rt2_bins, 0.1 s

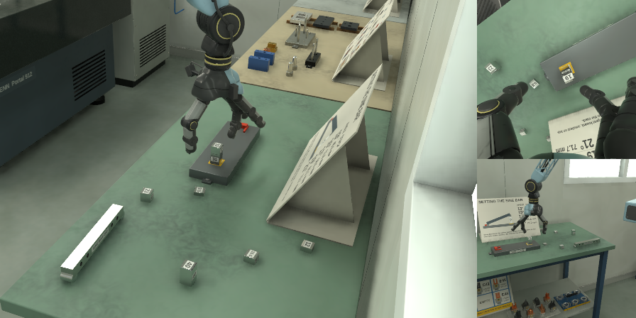R 753 191 113, 0 0 -100, 79 62 0, 100, tips 0 -67 176, 30 125 157, 0 56 178, -30 125 157. Base. Camera 689 -922 709, 10 86 -51, 99 -7 8

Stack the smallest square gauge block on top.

0 126 124 126 128 126 115 117 128 131 128 128 128 128 128 125 126 128 128 128 128 128 128
